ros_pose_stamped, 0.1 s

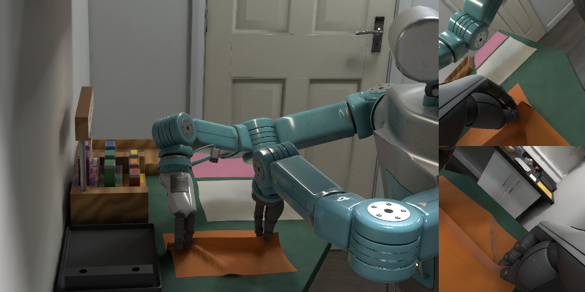R 626 -17 825, 0 0 -100, 7 100 0, 0, tips 14 38 123, 23 47 125, 4 57 123. L 462 -7 832, 0 0 -100, 8 100 0, 0, tips 17 -58 120, 21 -70 125, 4 -63 125. Base. Camera 797 1110 1416, -19 -93 -32, -98 19 4
right_pose: {position: {x: 0.6265, y: -0.0168, z: 0.8250}, orientation: {x: -0.036, y: -0.999, z: 0.001, w: 0.000}}
right_gripper: {position: 0.0000}
right_thumb: {thumb_x: 0.0140, thumb_y: 0.0380, thumb_z: 0.1230}
right_index: {index_x: 0.0231, index_y: 0.0468, index_z: 0.1246}
right_middle: {middle_x: 0.0040, middle_y: 0.0571, middle_z: 0.1232}
left_pose: {position: {x: 0.4617, y: -0.0073, z: 0.8321}, orientation: {x: 0.038, y: 0.999, z: 0.000, w: 0.002}}
left_gripper: {position: 0.0000}
left_thumb: {thumb_x: 0.0165, thumb_y: -0.0576, thumb_z: 0.1203}
left_index: {index_x: 0.0213, index_y: -0.0704, index_z: 0.1248}
left_middle: {middle_x: 0.0042, middle_y: -0.0627, middle_z: 0.1248}
base: {forward: 0.0000, left: 0.0000, turn_left: 0.000}

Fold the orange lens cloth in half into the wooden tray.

right_pose: {position: {x: 0.6266, y: -0.0177, z: 0.8383}, orientation: {x: -0.036, y: -0.999, z: 0.001, w: 0.001}}
right_thumb: {thumb_x: 0.0169, thumb_y: 0.0540, thumb_z: 0.1171}
right_index: {index_x: 0.0189, index_y: 0.0339, index_z: 0.1184}
right_middle: {middle_x: 0.0041, middle_y: 0.0562, middle_z: 0.1229}
left_pose: {position: {x: 0.4620, y: -0.0062, z: 0.8382}, orientation: {x: 0.038, y: 0.999, z: 0.000, w: 0.002}}
left_thumb: {thumb_x: 0.0167, thumb_y: -0.0647, thumb_z: 0.1168}
left_index: {index_x: 0.0208, index_y: -0.0624, index_z: 0.1228}
left_middle: {middle_x: 0.0038, middle_y: -0.0587, middle_z: 0.1223}
base: {forward: 0.0001, left: -0.0001, turn_left: 0.000}
